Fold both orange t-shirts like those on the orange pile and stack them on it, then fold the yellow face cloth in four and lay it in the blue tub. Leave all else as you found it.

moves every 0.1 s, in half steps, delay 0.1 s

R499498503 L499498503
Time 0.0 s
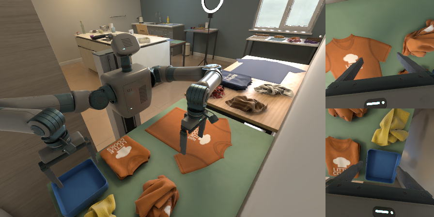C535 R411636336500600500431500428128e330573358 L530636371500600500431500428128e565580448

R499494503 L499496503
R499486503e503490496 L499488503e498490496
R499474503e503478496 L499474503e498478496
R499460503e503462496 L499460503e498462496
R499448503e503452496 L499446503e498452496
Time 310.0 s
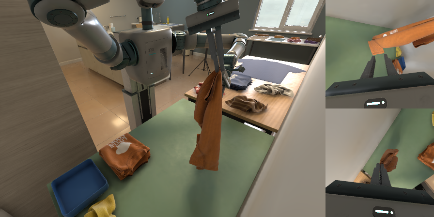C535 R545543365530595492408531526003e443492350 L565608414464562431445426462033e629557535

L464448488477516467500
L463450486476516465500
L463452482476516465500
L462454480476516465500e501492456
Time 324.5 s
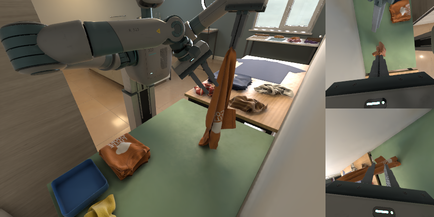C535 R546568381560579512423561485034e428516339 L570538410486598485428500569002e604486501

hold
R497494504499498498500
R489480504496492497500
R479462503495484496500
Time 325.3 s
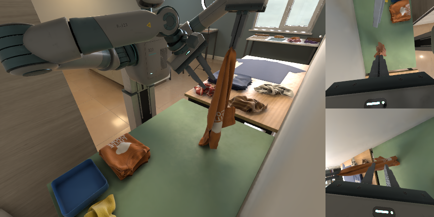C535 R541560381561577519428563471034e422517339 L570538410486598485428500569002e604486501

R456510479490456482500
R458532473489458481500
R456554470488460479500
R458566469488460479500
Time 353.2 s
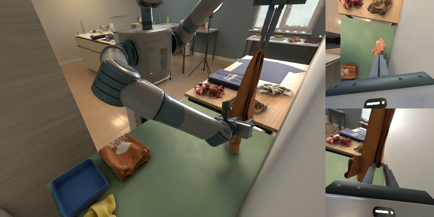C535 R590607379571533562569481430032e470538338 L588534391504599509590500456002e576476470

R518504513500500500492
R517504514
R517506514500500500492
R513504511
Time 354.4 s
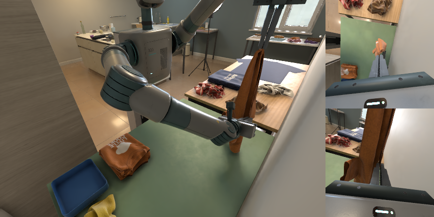C535 R594609382571532562569481431003e474542339 L588534391504599509590500456002e576476470

hold
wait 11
R495496498498500501500 L499498507500506500500
R490496494 L500498509500516500500
R484494488497500504500 L501498513500528500500
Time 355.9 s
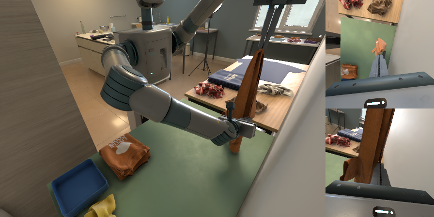C535 R594609382571532562569481430002e474542339 L588534391504599509590500456002e576476470

R479492487496500505500 L500498516500536500500
R477490483494502506500 L502498520500542500500
R474488482494502506500 L502498520500544500500
R475486484495500507500 L500498521500546500500
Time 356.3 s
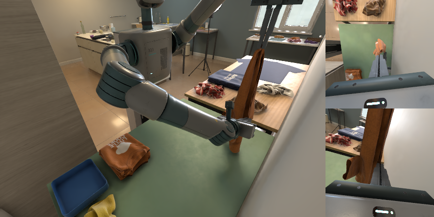C535 R592608379571535561569481431002e471539338 L588534393506599508581500441002e578476473

R473486485495500507500 L500498521500546500500
R474484487495500507500e483478498 L500498521500546500500e520502519
R472484486494500506500 L501500522500546500500e518500520
R472482486496500505500 L501498522500546500500e518502520
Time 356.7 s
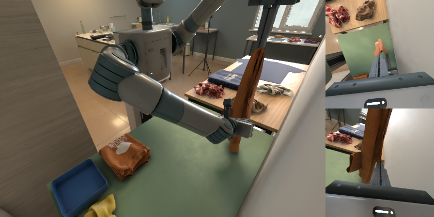C535 R588606376570539560570482431002e468533338 L589534396508599507563500423002e582476477

R472482486496500505500e480480497 L500498521500546500500e520504519
R473482488497500506500e481480499 L500498521500546500500e522506520
R474480489495500507500e481480499 L501498522500546500500e522508520
R473478488495500507500e479478500 L501500522500546500500e523508521
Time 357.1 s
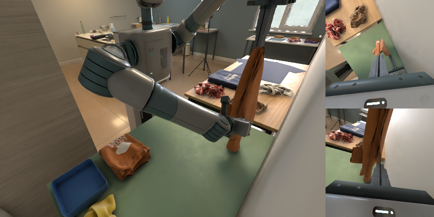C535 R583604374569543559570482431002e464530337 L589534398509599504542500409002e585475481

R474478489495500507500e479478500 L500500525500546500500e523510521
R472476490494500506500 L500498525500546500500e523510521
R472478490494500506500 L500498525500546500500e525510520
R472478490495500507500e481474503 L499500523501546502500e525512520
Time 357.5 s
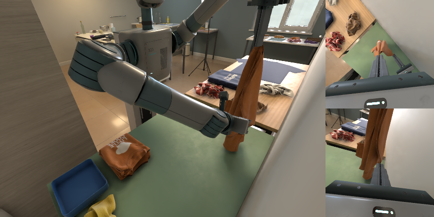C535 R579601371567547557570483431002e460526337 L589534401510599502517500402002e588476486

R472476490493500508500e484472504 L501500522500546500500
R473474492494500510500e482472505 L500500525501546502500
R471472493492500511500e483466507 L500500525500546500500
R470470491491500512500e482466508 L499500528500546500500
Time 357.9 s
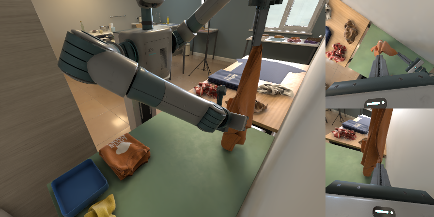C535 R575597369566551555571483431002e456521338 L589534405510599499492500400002e592477490

R468468492491500512500e480464509 L501500527500546500500
R467466493491500512500e478464510 L499500528501546502500
R468464495491502512500e478464510 L499500528501546502500
R466464496491502512500e478464510 L499500528501546502500
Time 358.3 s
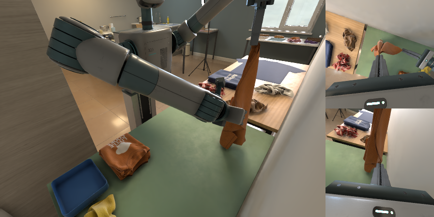C535 R570593368562558553572485432002e451515339 L589535408509600497467500406002e596479494

R467462498491500512500e476464511 L499500528500546500500
R465460499491500512500e476466511 L499502528500546500500
R465458499491500512500e477468513 L498502529500546500500
R466458500489500513500e477470513 L498502529501546502500
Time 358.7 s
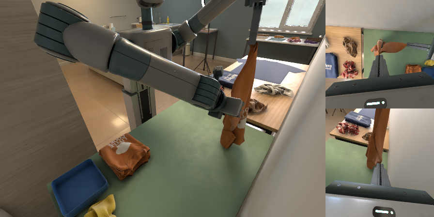C535 R564587367559564549572486432002e447509341 L589535412508600495444500417002e600481499

R465456503489500513500e477470513 L498502529501546502500
R468456504491500512500e478474510 L499500530501546502500
R466456505491500512500e478476510 L499500530500546500500
R467456507491502512500e481478511 L498500529500546500500
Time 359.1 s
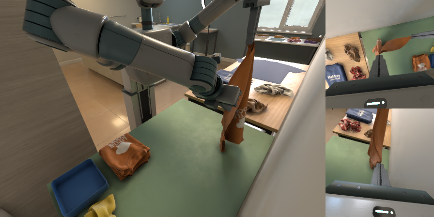C535 R559580367555571545573487433002e442504343 L589536416506600493425500434002e603484503

R468458508491502512500e481480511 L498502529500546500500
R469456510490502515500e486478512 L495502528501546502500
R470456512488500516500e493476513 L497502527503546501500
R470456512487500518500e499474514 L495500528503546501500
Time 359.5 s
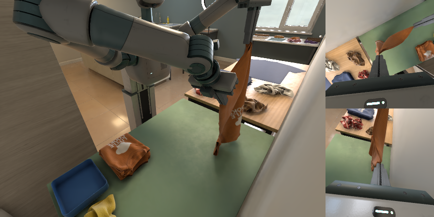C535 R554574367550576541573488432002e438500345 L589536420504600492411500455002e607487507

R471456514484500520500e504470516 L497500527503546501500
R469456515484502520500e507470517 L496500530503546501500
R469456515482502521500e510470518 L495502528504546498500
R468454516482502521500e512470518 L495502528504546498500
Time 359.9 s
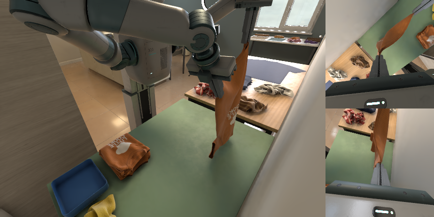C535 R549567369542584534574491433002e437495348 L588536424502600493402500479002e609489509

R468454517483502523500e515464524 L495500528504546498500
R467452518483502523500 L495500528504546500500
R468452520483502523500 L495502528504546500500
R466452521483502523500 L493502529504546500500
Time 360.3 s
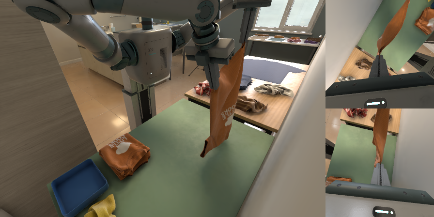C535 R545560371532591526574493433002e438489351 L588537428501600495400501504002e611492511

R466452521483502523500 L493502529503546501500
R465450524484502520500 L492500527503546501500
R465450524484502520500 L492500527504546500500
R464448527484502520500 L492500527504546498500e507512505
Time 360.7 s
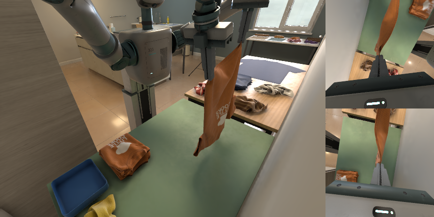C535 R539553374521596517573496432002e440480358 L587537433500600496404501529002e613495512

R464450527483502523500e525458541 L491500525504544498500e506508506
R465448528483502523500e527468533 L492502527504544498500e502500512
R466448530483502523500e529470532 L492502527504544500500e497492515
R471456525486502519500 L492500523503540501500e497492515
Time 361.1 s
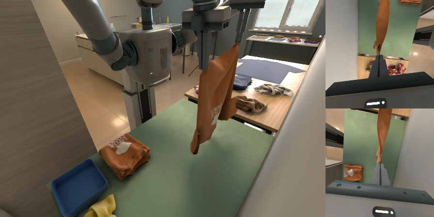C535 R534545378510599507573498432002e442473365 L586538436500600498414501552002e614496513

R475464521488502516500 L495500519503532501500
R483476514 L495498512500520500500
hold
R496494505499500503500 L496498502500504500500
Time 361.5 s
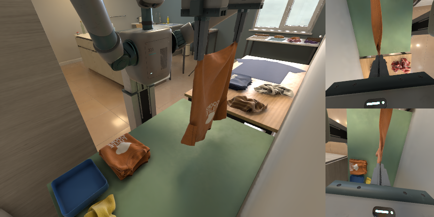C535 R530539382501600500572499431002e445468370 L585538440499600500426500567002e614495516

hold
hold
hold
L497498504
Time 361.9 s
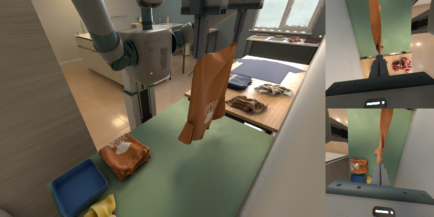C535 R530538382500600500572500431002e445468371 L585538440499600500427499569002e614495516

R496498502
R496498500 L496498502
R495498498 L496500500
hold
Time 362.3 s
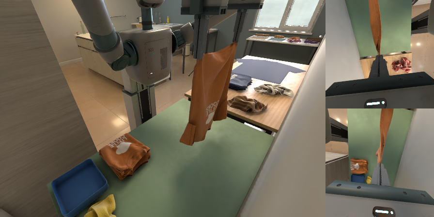C535 R530538382500600500572500431002e445468371 L585538440499600500427499568002e614495516

hold
L496498502
hold
hold
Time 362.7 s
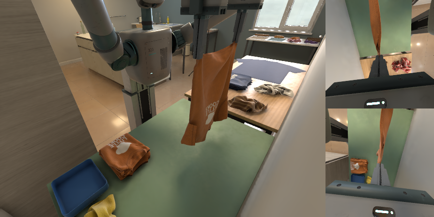C535 R530538382500600500572500431002e445468371 L585538440499600500427499568002e614495516

hold
hold
hold
hold
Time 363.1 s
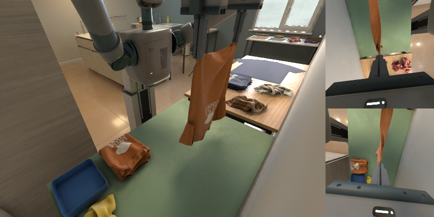C535 R530538382500600500572500431002e445468371 L585538440499600500427499569002e614495516

hold
hold
hold
hold
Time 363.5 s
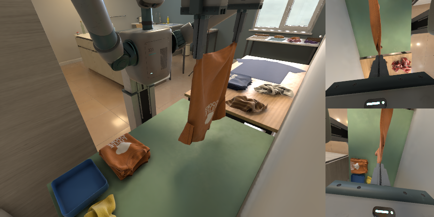C535 R530538382500600500572500431002e445468371 L585538440499600500427499568002e614495516

hold
hold
hold
hold
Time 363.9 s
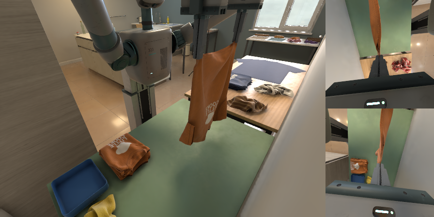C535 R530538382500600500572500431002e445468371 L585538440499600500427499568002e614495516

hold
hold
hold
hold
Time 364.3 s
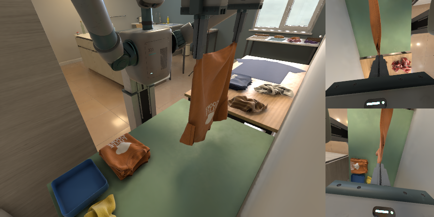C535 R530538382500600500572500431002e445468371 L585538440499600500427499568002e614495516

hold
hold
hold
hold
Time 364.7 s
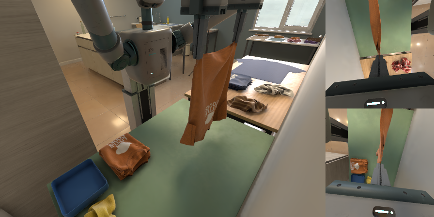C535 R530538382500600500572500431002e445468371 L585538440499600500427499568002e614495516

hold
hold
hold
hold
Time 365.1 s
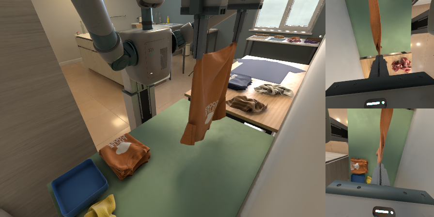C535 R530538382500600500572500431002e445468371 L585538440499600500427499568002e614495516

hold
hold
hold
hold
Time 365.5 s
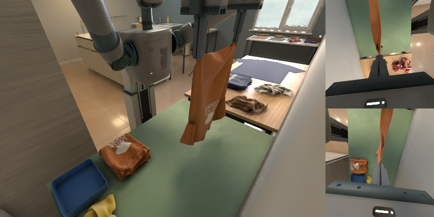C535 R530538382500600500572500431002e445468371 L585538440499600500427499568002e614495516

hold
hold
hold
hold
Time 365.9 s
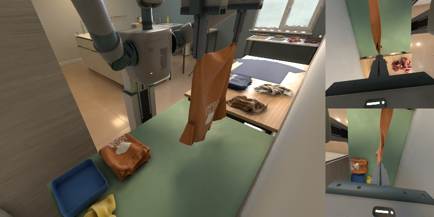C535 R530538382500600500572500431002e445468371 L585538440499600500427499568002e614495516

hold
hold
hold
hold
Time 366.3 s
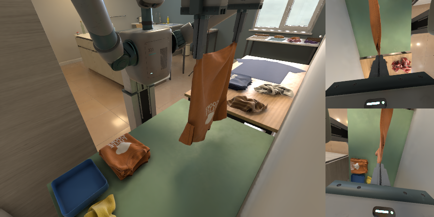C535 R530538382500600500572500431002e445468371 L585538440499600500427499568002e614495516

hold
hold
hold
hold
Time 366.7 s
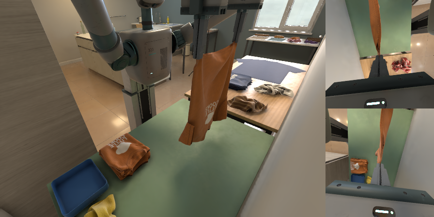C535 R530538382500600500572500431002e445468371 L585538440499600500427499568002e614495516

hold
hold
hold
hold
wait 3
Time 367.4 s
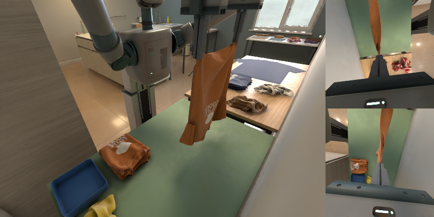C535 R530538382500600500572500431002e445468371 L585538440499600500427499568002e614495516

hold
hold
hold
hold
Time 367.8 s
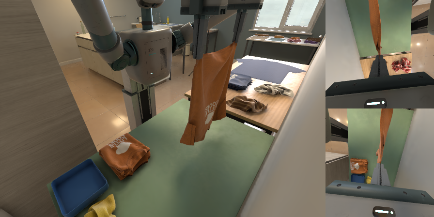C535 R530538382500600500572500431002e445468371 L585538440499600500427499568002e614495516

hold
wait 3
B498500500
B489500500
B474500500
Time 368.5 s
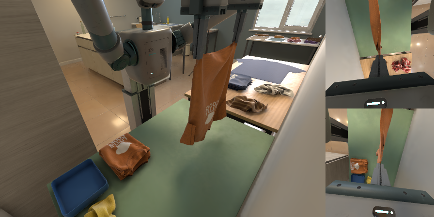C535 R530538382500600500572500431002e445468371 L585538440499600500427499568002e614495516

B463500500
B462500500
B472500500
hold
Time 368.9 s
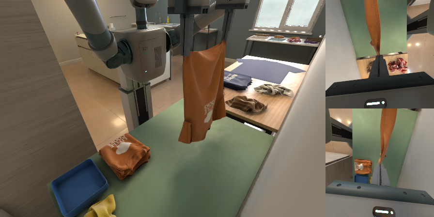C535 R518537393500600499572499431002e435468380 L573537451500600499427500569002e605495525

hold
hold
hold
hold
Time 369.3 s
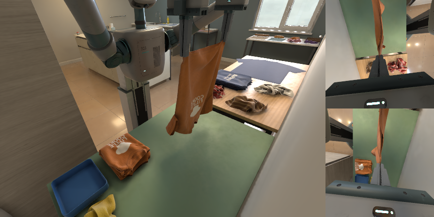C535 R520539391499600500572501431002e434468382 L575539449499600501427499568002e603495526

hold
hold
hold
hold
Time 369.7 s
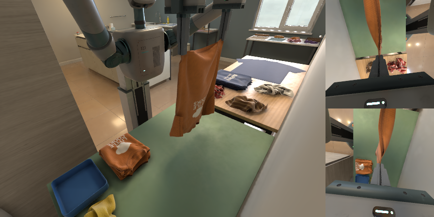C535 R517537393500600499572499431002e433468382 L572538452500600500427500569002e602495527

hold
hold
hold
hold
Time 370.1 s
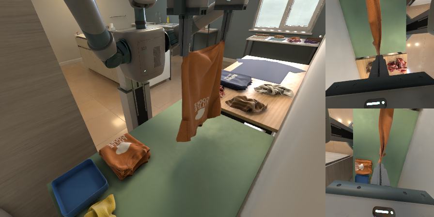C535 R519538392499600500572500431002e434468382 L574539450499600500427499568002e603495526

hold
hold
hold
hold
